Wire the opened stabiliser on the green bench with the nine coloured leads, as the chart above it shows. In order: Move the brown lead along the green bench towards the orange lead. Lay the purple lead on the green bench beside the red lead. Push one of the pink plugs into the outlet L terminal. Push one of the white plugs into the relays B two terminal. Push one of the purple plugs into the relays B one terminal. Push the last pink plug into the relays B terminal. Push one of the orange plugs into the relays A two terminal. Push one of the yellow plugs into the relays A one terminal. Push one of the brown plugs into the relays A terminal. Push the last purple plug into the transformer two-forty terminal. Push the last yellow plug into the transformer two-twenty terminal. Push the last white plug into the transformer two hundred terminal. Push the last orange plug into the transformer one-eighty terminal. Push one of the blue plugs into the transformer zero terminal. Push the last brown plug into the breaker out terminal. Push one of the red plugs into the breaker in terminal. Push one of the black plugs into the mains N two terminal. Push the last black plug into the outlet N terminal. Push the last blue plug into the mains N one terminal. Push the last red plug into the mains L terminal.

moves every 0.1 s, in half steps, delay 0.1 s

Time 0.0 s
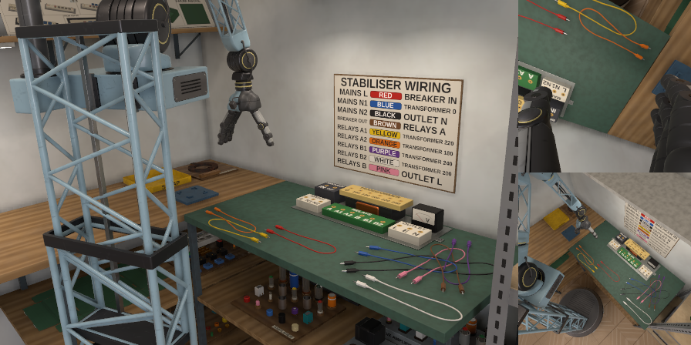C517 R484592668500600500410500544153t500408676i530590678m500590678r470590678e452416637

hold
R500504500
R500512500e500512500
R500524500e499524498
R500536500e499536498
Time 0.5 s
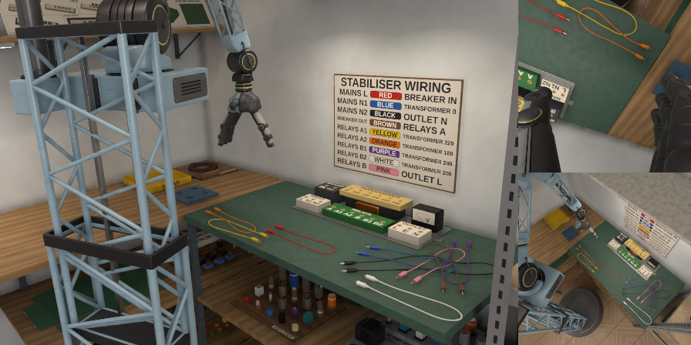C517 R484594668500600500410500544153t500408676i530590678m500590678r470590678e453417637

R500544500e501544502
R500554500e506550505
R500550500e505548504
R502544499e503544500
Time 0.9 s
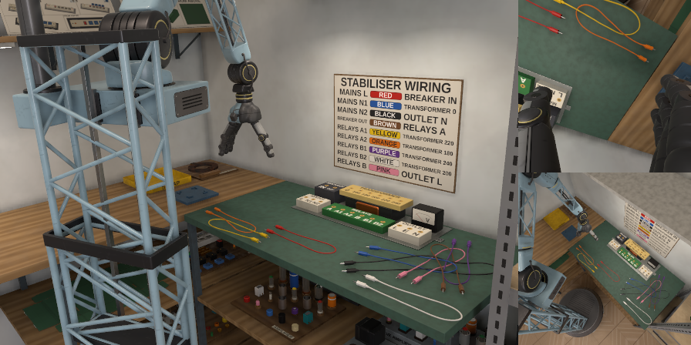C517 R484606668500600500410500544153t500408676i530590678m500590678r470590678e453429638

R502540499e500540497
R500542500e500542500
R500540500e499540498
R500540500e499542498
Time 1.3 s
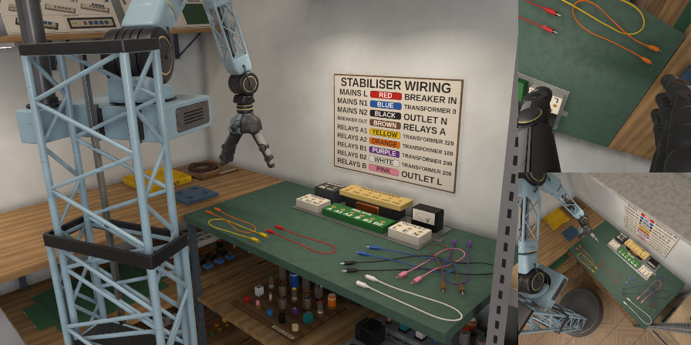C517 R484613668500600500410500544153t500408676i530590678m500590678r470590678e453435638

R500542500e499544498
R500546500e501546502
R500542500e500542500
R500542500e500542500
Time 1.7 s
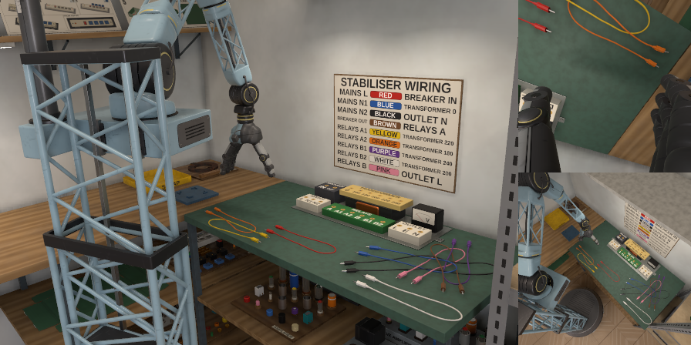C517 R484622668500600500410500544153t500408676i530590678m500590678r470590678e453444638

R502542499e500542500
R502542499e500542500
R500542500e500542500
R500540500e499540498
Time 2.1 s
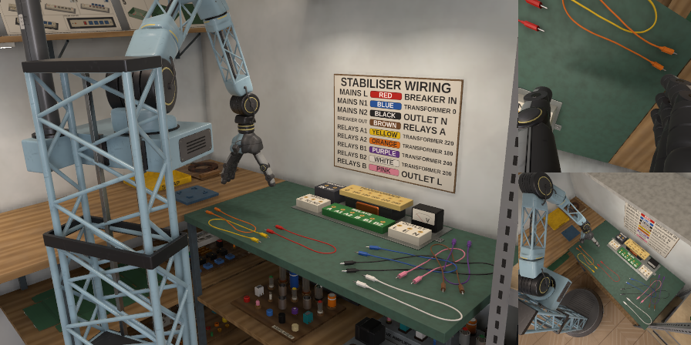C517 R484631668500600500410500544153t500408676i530590678m500590678r470590678e453453638

R500534500e496536495
R500522500e494526495
R499510498e495512496
hold
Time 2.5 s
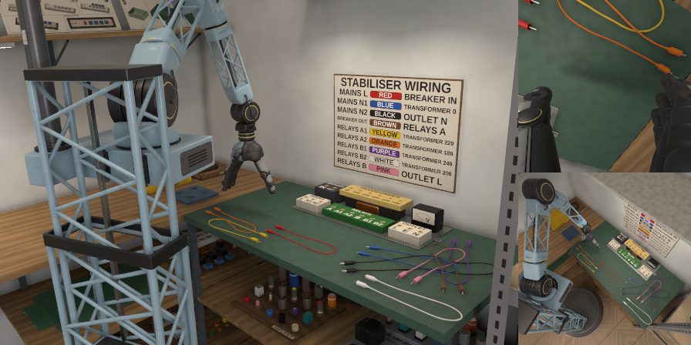C517 R484637668500600500410500544153t500408676i530590678m500590678r470590678e453461637

hold
hold
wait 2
Ri500505498r500505498
Ri500516492r500516492
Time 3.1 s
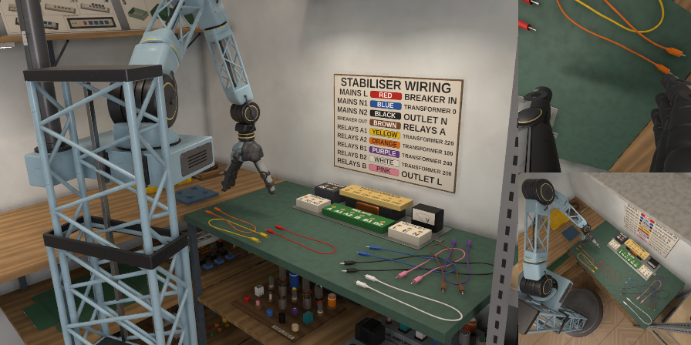C517 R484637667500600500410500544153t500408676i530590678m500590678r470590678e452461637

Ri500522488r500522488
Ri500523486r500523486
Ri500516489r500516489
Ri500513490r500513490
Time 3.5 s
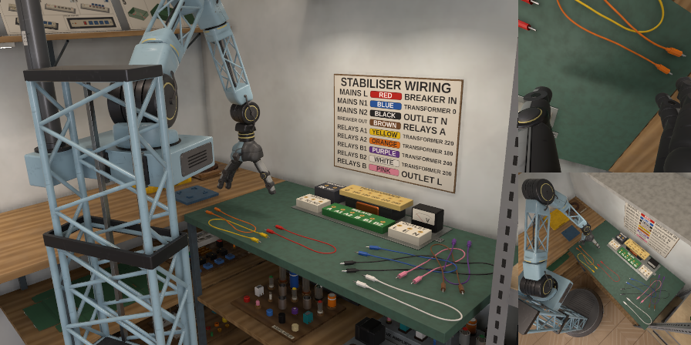C517 R484637667500600500410500544153t500407676i530611667m500590678r470611667e452461637

Ri500509493r500509493
hold
R503500498t500502500m500499500
R517498482502500499500t500505500m500495500
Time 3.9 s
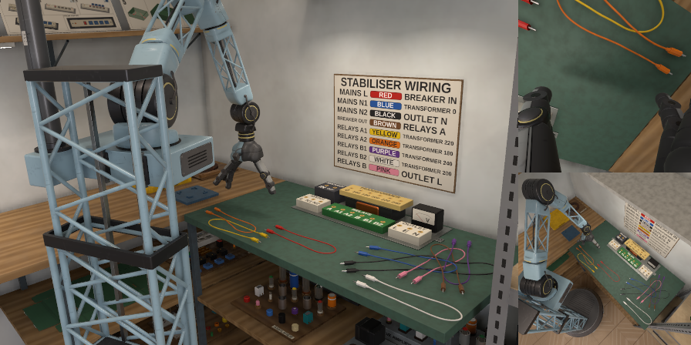C517 R484637667500600500410500544153t500407676i530625657m500590678r470625657e452461637

R532494460504500499500t500508500m500492500
R544494446506500501500t500509500m500490500e566480462
R549496442507500500500t500510500m500490500e579482455
R549500442507500500500t500509499m500490499e588486447
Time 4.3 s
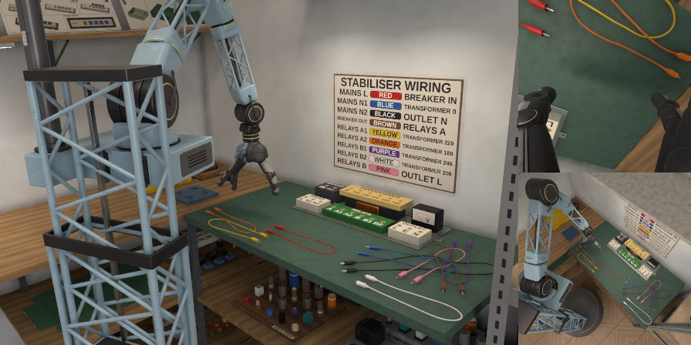C517 R490636661501600503410499544143t500415676i530625657m500582679r470625657e461459632

R549500442507500500500t500508499m500490499e593486441
R549498442507500500500t500506500m500490500e591490435
R546500442507502500500t500506500m500490500e589492432
R546502442507502500500t500507500m500489500
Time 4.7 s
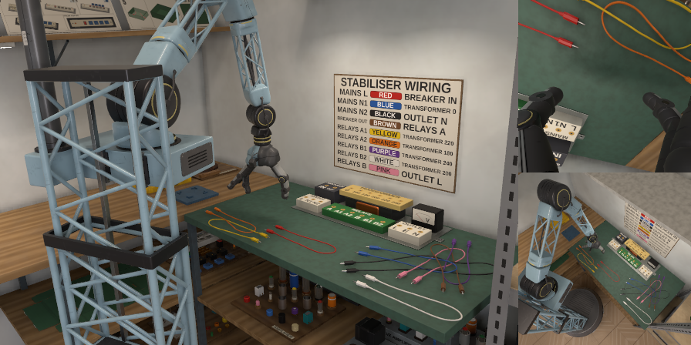C517 R500636649501600508410498544120t500425676i530625657m500569678r470625657e479456621

R549502439506506501500t500508500m500488500
R554500439506512501500t500508500m500488500
R552502437507518500500t500508500m500488500
R554502436506526498500t500509500m500489496
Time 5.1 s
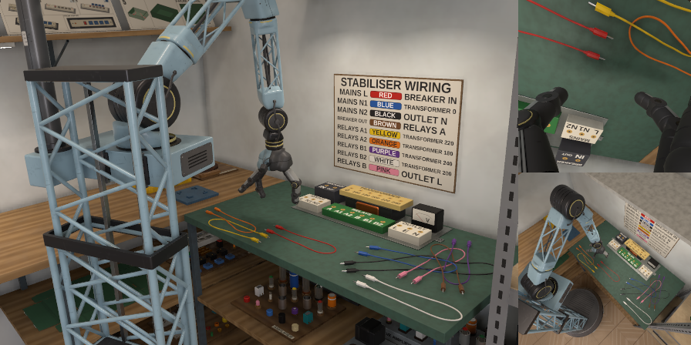C517 R511637637502599512412496548099t500433676i530625657m500555678r470625657e496455606

R556502432506532498500t500509500m500489491
R559504429506540498500t500510500m500489486
R563504424506546498500t500510500m500490486
R564504423506550498500t500509499m500490491
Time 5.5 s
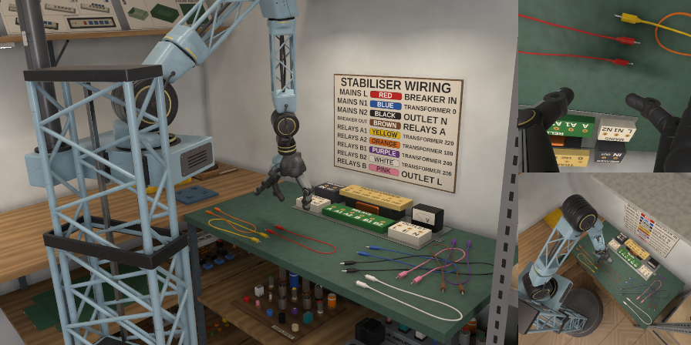C517 R523637623507599515425495566074t500442676i530625657m500539669r470625657e510456589

R561504425506550495500t500509495m500490496
R558504431505546496500t500510490m500490499
R556502432505546496500t500511485m500494499
R559504432504548495500t500511486m500496500
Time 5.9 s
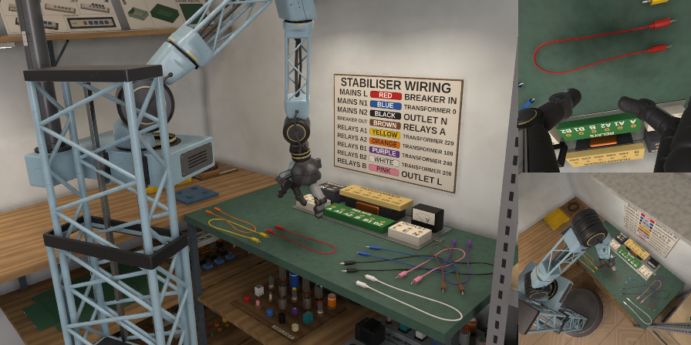C517 R537638608514598515453493588050t500455672i530625657m500527660r470625657e520458572

R561504428504548495500t500510491
R562506427504548495500t500508496
R562506427502550493500t500506499e520512444
R559506429501548494500t500505500e516512455
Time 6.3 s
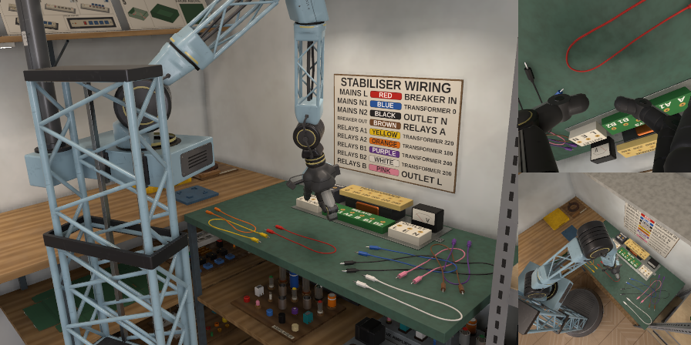C517 R550639593522597512486491599033t500468658i530625657m500523660r470625657e525459559

R559504432501546494500t500503501
R559504432500546493500t500503499i500499501m500496498r500499501
R562506430500548493500t500501500i500499500m500499500r500499500
R562508430499550496500m500499500e510512493
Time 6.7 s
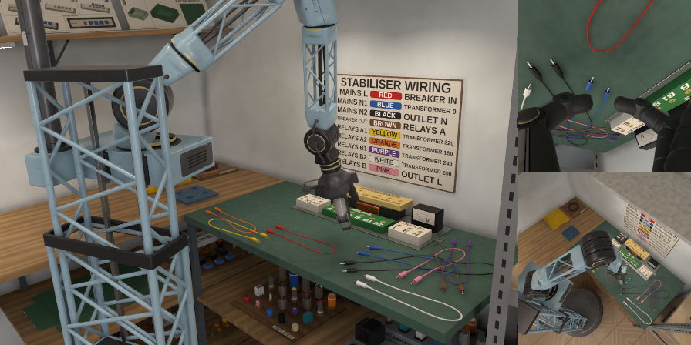C517 R563640578529596504520490597028t500472658i530625657m500523660r470625657e527462551

R560506431499550496500t500503499i500499501m500496498r500499501
R557504436499548496500t500502500i500503497m500501500r500503497
R553504441498544497500i500504497r500504497e509512521
R550506444499544498500i500504496r500504496e509514531
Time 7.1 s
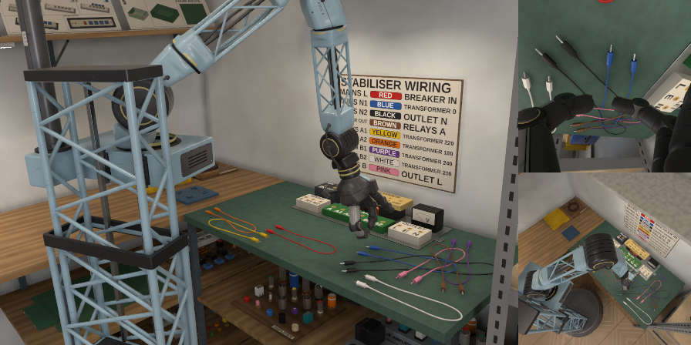C517 R576641564531595494553488584023t500474657i530621660m500520659r470621660e529464551

R549508445499542498500m500502501e505516546
R546506452499538498500i500502498r500502498e507518532
R541504458497536500500e513518487
R537504456497536500500e520520447
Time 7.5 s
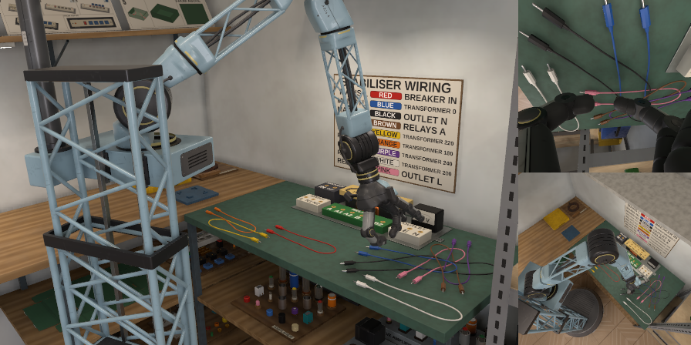C517 R586643553528595484576488564025t500474658i530624657m500523660r470624657e531467557

R537506454500538500500
R540506454500540500500
R543508454500544500500
R547510449500548500500
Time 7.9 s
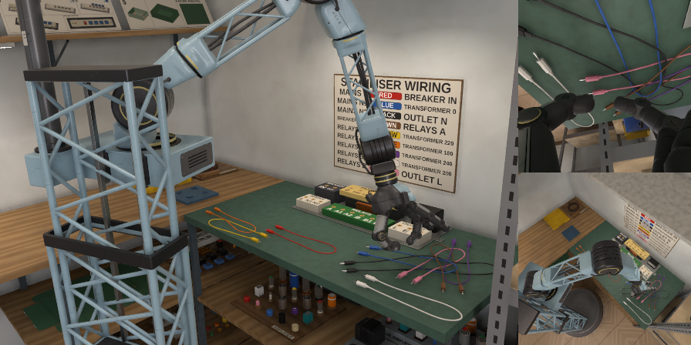C517 R594644543522595476591489541026t500474658i530625657m500523660r470625657e535472545

R550510444499548498500
R551512441499544498500
R552516440500538500500
R549520442500526500500e519546463
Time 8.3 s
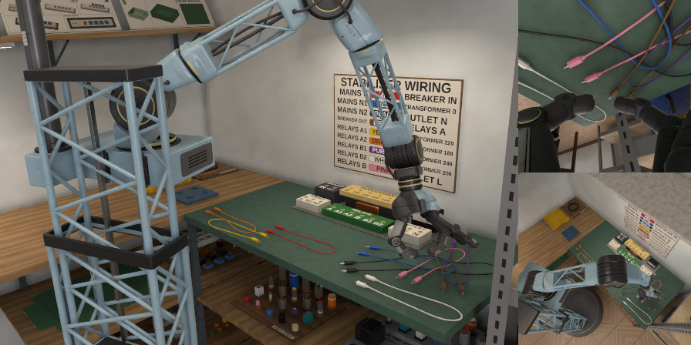C517 R604646532513595470599489508026t500474658i530625657m500523660r470625657e540481535

R539524455500512500500
R523520475
R510510490500500497500
hold
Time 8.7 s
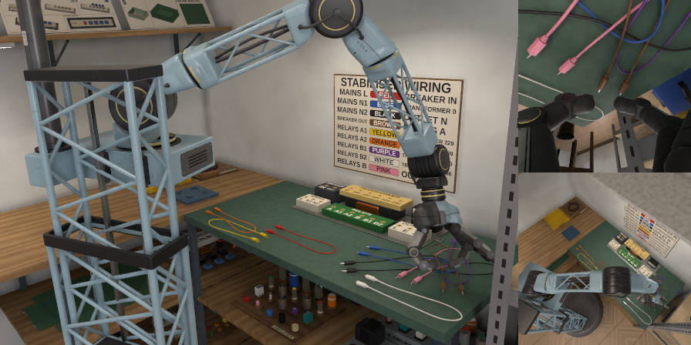C517 R612651522508595469599490496026t500474658i530625657m500523660r470625657e543490528

hold
hold
hold
R500526500
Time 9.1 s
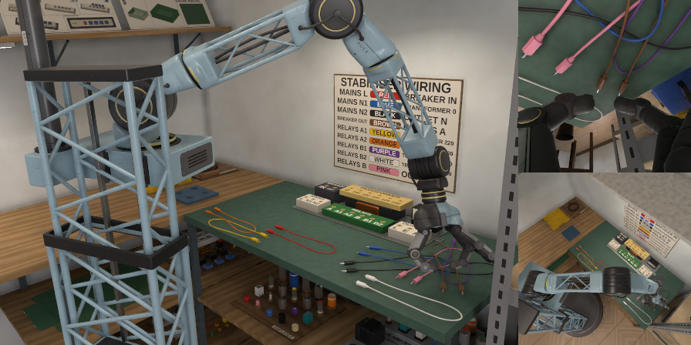C517 R613651522509595469599489496026t500474658i530625657m500523660r470625657e544490528

R500550500
R498554501
R498536501
R498520501499498498500
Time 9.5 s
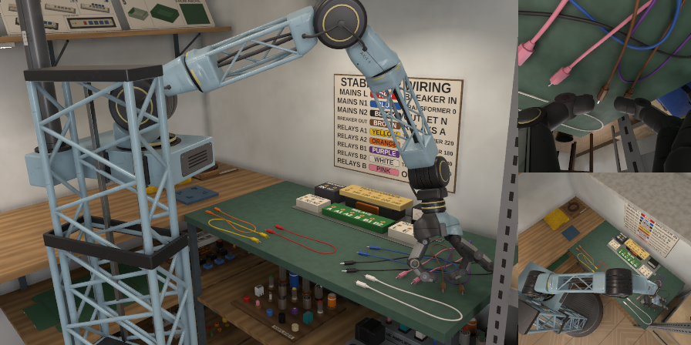C517 R613659522509595469599489495026t500474658i530625657m500523660r470625657e546496528

R499512498
R502506499
hold
hold
